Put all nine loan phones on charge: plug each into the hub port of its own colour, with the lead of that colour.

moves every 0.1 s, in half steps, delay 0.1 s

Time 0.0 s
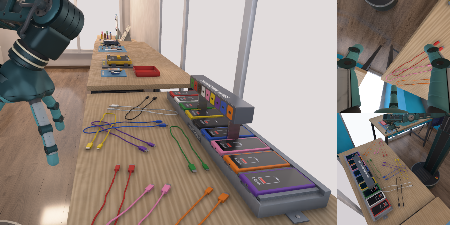C521 R441557364500600500596500529148t500416653i573542653m427542653e400488400

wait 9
R500502500500498500500
R497518492497486499500t500506500i495497500m505497500
R494534487495472498500t500512500i490494500m510494500
R485542488494464496500i490494500m510494500
R477536495493462492500t500509500i491495500m509495500
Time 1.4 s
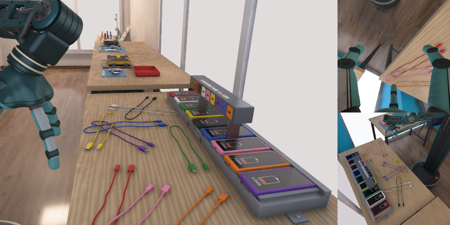C521 R440561362501600498591500541135t500424653i566538653m434538653e396502402

R466534501491462493500t500506500i491495500m509495500
R455528509492466490500t500505500i491495500m509495500
R445520519494468487500t500505500i491495500m509495500
R438514524493470486500t500507500i491495500m509495500
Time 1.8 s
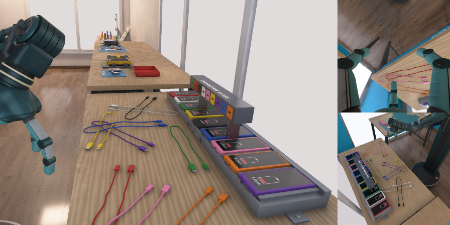C521 R432568363509599494577497564113t500433653i555532653m445532653e382526409

R431512533494472483500t500508500i490495500m510495500
R417510542496472482500t500508500i490494500m510494500
R408508551496474482500t500508500i490494500m510494500
R407508554499476484500t500508499i490494495m510494495
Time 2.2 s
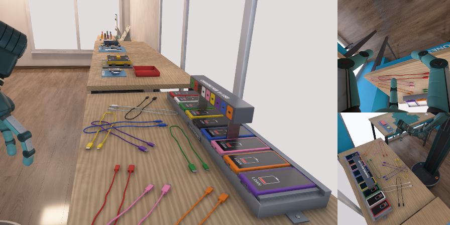C521 R417571371522597494561491578091t500442653i544526653m456526653e361544420

R409512555500478483500t500508499i490494490m510494490
R409516555501478485500t500508500i490494486m510494486
R409518555501480485500t500511496i490494488m510494488
R411520554501482485500t500512492i490494492m510494492
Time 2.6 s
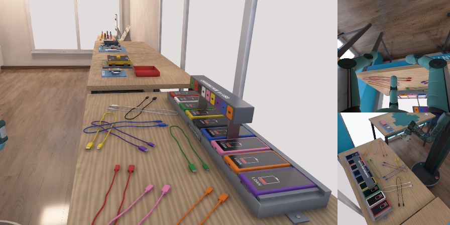C521 R398574382534594498546485587063t500451652i531518642m469518642e337552432

R412522556504482486500t500511489i490494497m510494497
R412524556504482488500t500512488i495497499m506497499
R415524555504482488500t500511492i495497500m505497500
R418524552504482488500t500509495i496497500m504498500
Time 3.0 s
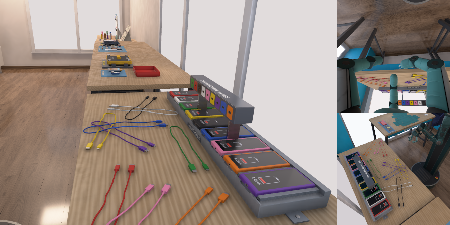C521 R379578394543590505533479592038t500467640i521512637m479512637e315551451

R433518545503486490500t500506498
R454512531502492493500t500505500
R474508517502494495500t500504500
Rt500502499i499499499
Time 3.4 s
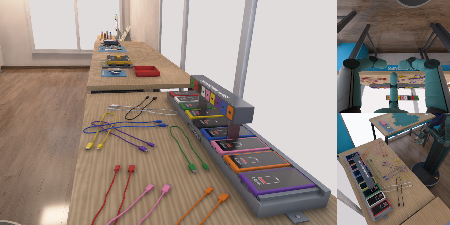C521 R367581403548587511523476594027t500475637i517510637m482510637e310547467

R498502501500500500500t500505497i494497496m506497496
Rt500502500i499500500m501500500
Rt500502499i497498498m503498498
R500496500t500500502i503502502m498501502
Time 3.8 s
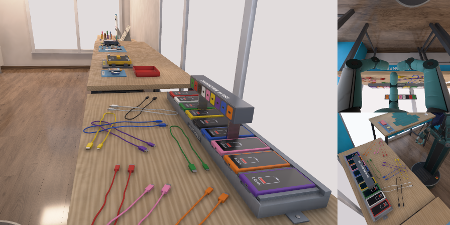C521 R367582403549587511522475594020t500479635i515508635m485509635e310546468

R500486500t500501501m498501501e502486499
R500470500e500470500
R500456500e502458499
R500448500e503458497
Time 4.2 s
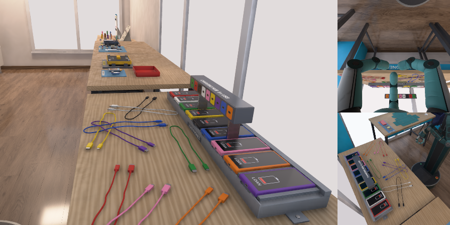C521 R367577403549587511522475594023t500480636i517510636m483510636e310541468

R500448500e502458495
R502454499e501458497
R502458499e500458500
R500460500e501458502
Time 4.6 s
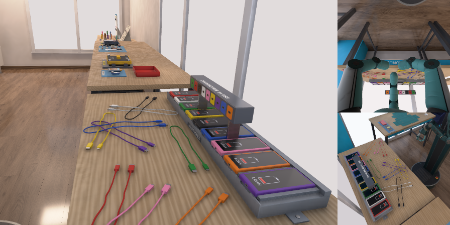C521 R367567403549587511522475594023t500480636i517510636m483510636e310533467

R500460500e501458502
R500458500e500458500
R500460500e500458500
R500462500e501458502
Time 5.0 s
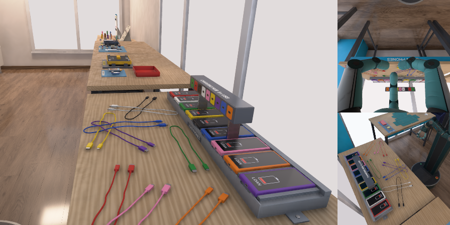C521 R367558403549587511522475594023t500480636i517510636m483510636e310524467

R500472500e499456504
R500486500e499472504
hold
hold
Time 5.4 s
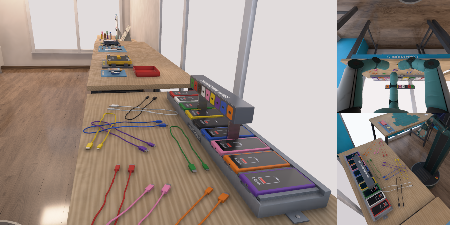C521 R367554403549587511522475594023t500480636i517510636m483510636e310518468

hold
hold
hold
B504500500
B511500500
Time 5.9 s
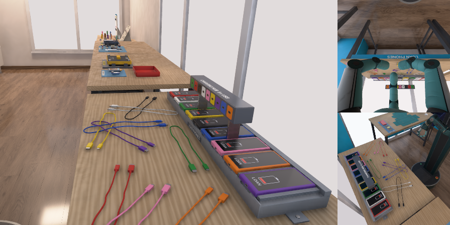C521 R367553403549587511522475594023t500480636i517510636m483510636e311518468

B521500500
B530500500
B539500500
B546500500
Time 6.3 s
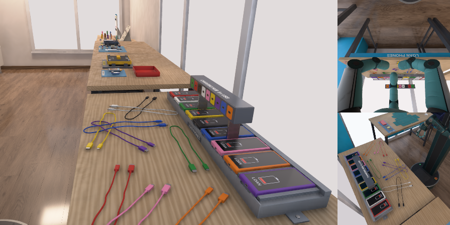C521 R375553406549586511522475594023t500480636i517510636m483510636e322518471

B553500500
B559500501
B564500501
B568500501
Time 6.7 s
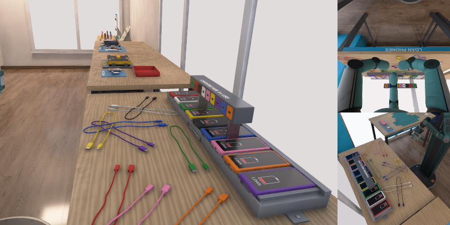C521 R397553413549587511522475594023t500480636i517510636m483510636e344518478

B571500500
B572500500
B572500500
B572500500
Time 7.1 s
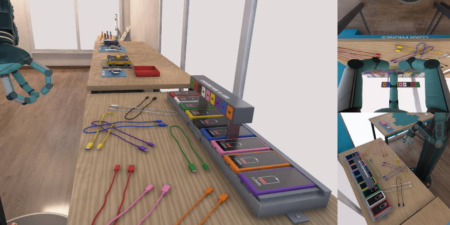C521 R426553421548587511522475594023t500480636i517510636m483510636e373518487

B571500500
B568500501
B563500501
B558500500
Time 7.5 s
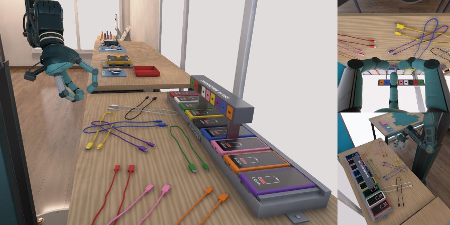C521 R454553430548587511522475594023t500480636i517510636m483510636e400518495

B552500500
B545500500
B537500500
B528500500
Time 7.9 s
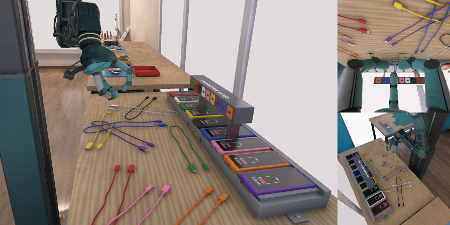C521 R474554436548587511522475594023t500480636i517510636m483510636e419518501

B520500500
B511500500
hold
hold
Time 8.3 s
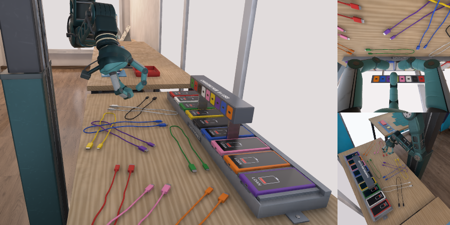C521 R482554438548587511522475594023t500480636i517510636m483510636e424518502

hold
hold
hold
hold
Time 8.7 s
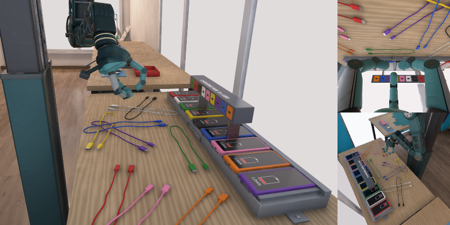C521 R481553438549587512522475594023t500480636i517510636m483510636e424518502

hold
hold
hold
hold
